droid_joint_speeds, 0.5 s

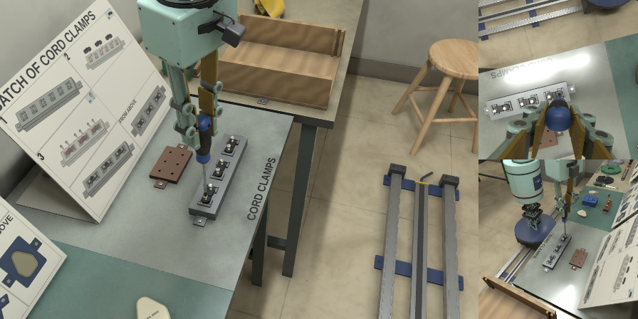R joints 40 37 99 0 44 162, 629 -504 214, 0 0 -100, 38 93 0, 32. Torso joints 145. Camera 394 28 726, 21 -67 -71, -96 -29 0

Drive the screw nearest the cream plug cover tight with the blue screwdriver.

[0.00, -0.03, -0.01, 0.00, 0.05, -0.85, 1.00, 0.000]
